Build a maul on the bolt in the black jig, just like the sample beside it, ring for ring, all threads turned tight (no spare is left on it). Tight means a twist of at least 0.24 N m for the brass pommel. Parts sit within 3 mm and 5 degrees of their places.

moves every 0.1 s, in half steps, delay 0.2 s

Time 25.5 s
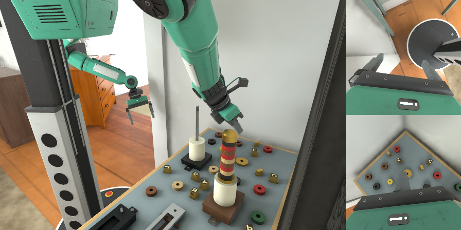C524 R553587408555582517529500404000e498484330 L456622507527591469408514464110e360527523

R515552494500490504540
R513554493500488504530
R506552497498488504500
R502540498498490502500
R500526500500492502500
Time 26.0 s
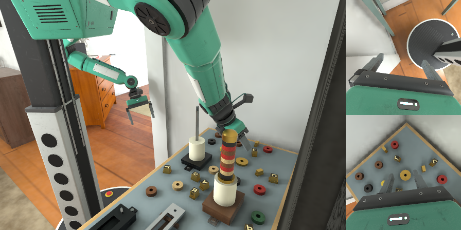C524 R557599407552583519534500406055e498490334 L457622507527591469408514464110e360527523

R498516500
R498506500
hold
R498498500
hold
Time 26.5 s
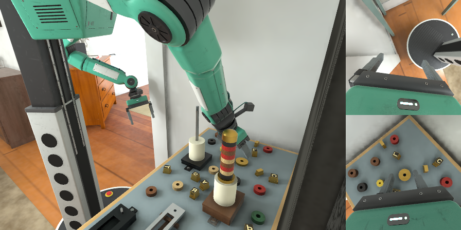C524 R557606407550584522540500408055e499493337 L456622507527591469408514464110e360527523

hold
hold
hold
R498498498
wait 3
R504510500
R508524503
R508540503
